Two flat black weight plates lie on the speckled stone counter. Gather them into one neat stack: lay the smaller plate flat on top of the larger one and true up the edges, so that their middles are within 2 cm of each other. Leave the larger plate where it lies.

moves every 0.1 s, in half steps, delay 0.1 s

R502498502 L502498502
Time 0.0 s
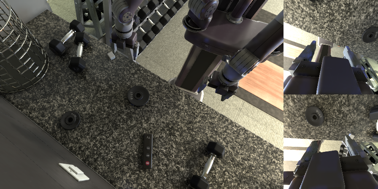C564 R488658378500600500406499533094e536557404 L583661330500600500406500535094e627560364

R497496496498506502500 L500492498497500505500
R487496486495514507496 L493484493492500510500
R477494478494522509500 L487476488489500515500
R470494473492528512500 L483470485486500519500
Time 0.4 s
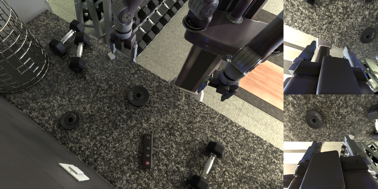C564 R486658375496600498408497540090e536557404 L582659329495600496406497535094e628559365

R467494470488532513500 L483468485486500519500
R467492468486532513496 L483468485486500519500
R467492468486532513500 L483468485484500520500
R467492468486532511500 L483468485484500520500
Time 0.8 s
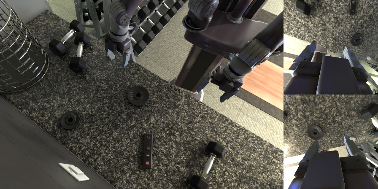C564 R478656368486599492421494561086e534559402 L577652325481597485407487535094e632555368

R467492470486532509500 L483468485486500519500
R467492470484530510495 L483468485486500519500
R467492470484530510500 L483468485486500519500
R467492470484530510500 L483468485486500519500
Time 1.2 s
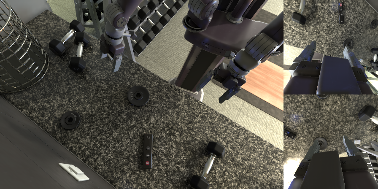C564 R470655361477596485439497579081e533561400 L572645322467591474410478538094e636552371

R467492470482530510500 L483466485485500517500
R467490470481530508496 L483464485485500517500
R467492470481530506500 L478456482489500515500
R467492470479528508500 L473448479
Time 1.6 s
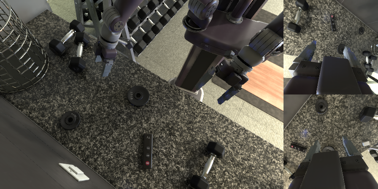C564 R462654354468592479459506591077e531563398 L568638318455582465413470540094e639550374

R469492470479528506500 L475448479
R469492470478528504495 L480456482
R467488468477528507500 L487470488
R465488466477526507496 L495486497
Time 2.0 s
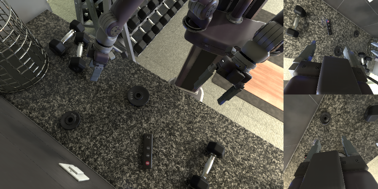C564 R455653347459587473480520596072e528566395 L562628313454581464414469541094e639550373

R457488460475522509500 L502494502
R447486452472520514496
R442484447471518516500
R442484445471516516496
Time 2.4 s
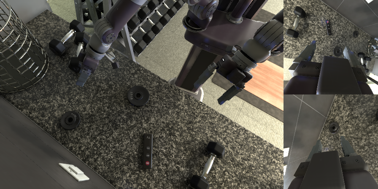C564 R444650337447577465494538592064e525572392 L562627313454581464414469541094e639550373

R439484441471512518500
R435482440472506522495
R430480437475502526500
R427478431477500529497
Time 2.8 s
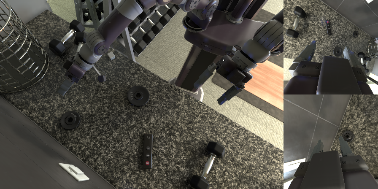C564 R429647323435561454494556583055e519582387 L562627313454581464414469541094e639550373

R437482440481498528500 L502498502
R452484453484498524500
R474488473491498516500
hold
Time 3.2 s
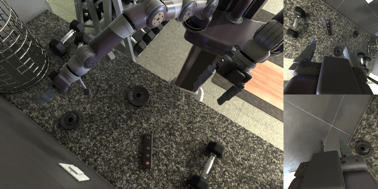C564 R416645311427543447484564575052e513601381 L561627313454581464414469541094e639550373

hold
hold
hold
hold
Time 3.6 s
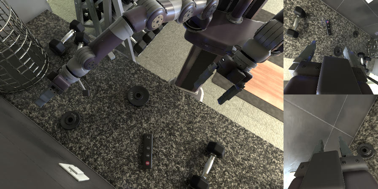C564 R415644310426541446482564574052e513604381 L562627313454581464414469541094e639550373

hold
R507494503
hold
hold
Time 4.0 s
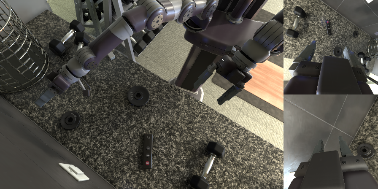C564 R416644310426541446482564574052e513603381 L561627313454581464414469541094e639550373

L504496501
hold
hold
R503502504 L504504501
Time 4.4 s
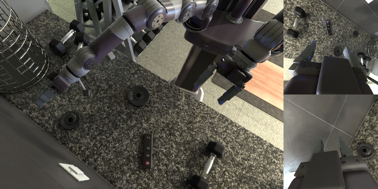C564 R416644310426541446482564574052e513603381 L562626313454581464414469541094e639550373

R505512503e500520500 L505514503e498516498
R504522501e500530500 L502524502e498528498
R502528502e500538500 L502530502e498536498
R502536502e500544500 L502538502e497540496
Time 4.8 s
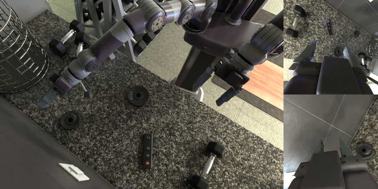C564 R416648310426541446482564574052e513606381 L562631313454581464414469541094e639553373

R505546503e498550498 L502548502e495544497
R504546501e498550498 L504548501e495544497
R502540502e500546498 L504542501e497542496
R504534501e500542500 L504536501e498540498
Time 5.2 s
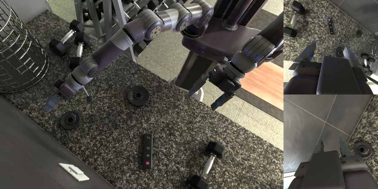C564 R416659310426541446482564574052e513616381 L562641313454581464414469541094e638562373

R505536503e500544500 L503538504e498542498
R505538503e500546500 L503540504e498542498
R502534502e500544500 L502536502e498542498
R502536502e500546500 L504538501e498542498
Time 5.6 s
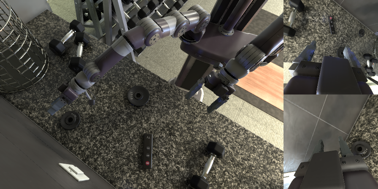C564 R416668310426541446482564574052e513625381 L562650313454581464414469541094e638571373

R502536502e500544500 L504538501e498542498
R505538503e500544500 L504538501e497542496
R505536503e500544500 L502536502e498542498
R502536502e500546500 L502538502e498542498
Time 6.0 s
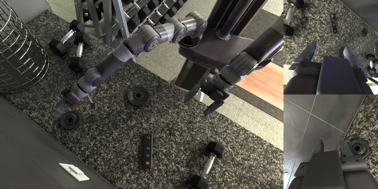C564 R416677310426541446482564574052e513634381 L562659313454581464414469541094e638580373

R502538502e500546498 L502540502e497542496
R504536501e500542500 L502538502e498542498
R504538501e500544500 L504540501e498542498
R502536502e500546500 L504540501e498542498
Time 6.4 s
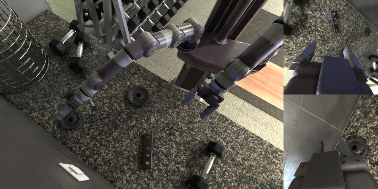C564 R416685310426541446482564574052e513643381 L562668313454581464414469541094e638589373

R502534502e500544500 L502536502e498542498
R502536502e500544500 L502538502e498542498
R504538501e500544500 L502538502e498542498
R504538501e500544500 L502536502e498542498
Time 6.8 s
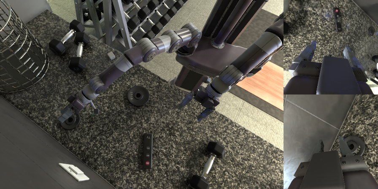C564 R416694310426541446482564574052e513652381 L562677313454581464414469541094e638598373

R502534502e500542500 L502536502e498540498
R503530504e500540500 L502532502e498538498
R503522504e500534500 L502524502e502538502
R502512502e500526500 L504514501e500526500
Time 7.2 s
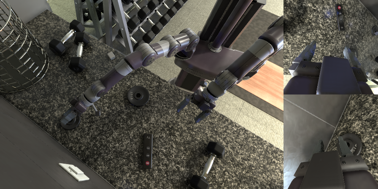C564 R416703310426541446482564574052e513660381 L562685313454581464414469541094e638607373

hold
hold
L502500502
hold
hold
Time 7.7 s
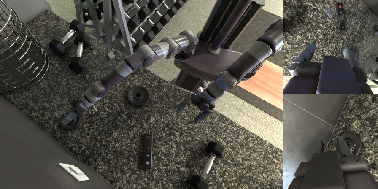C564 R416704310426541446482564574052e513663381 L562686313454581464414469541094e639610373

R503518495501500496500
R502536489503500493500
R502538491
R504528497
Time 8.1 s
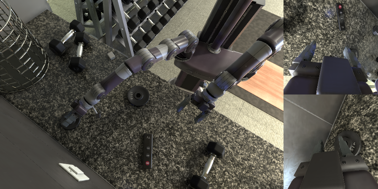C564 R415709309427544447484564575052e512668380 L562686313454581464414469541094e639610373

R506514501502498500500
R508506500502498502500
R512502500505496503500
R518500498509494502500
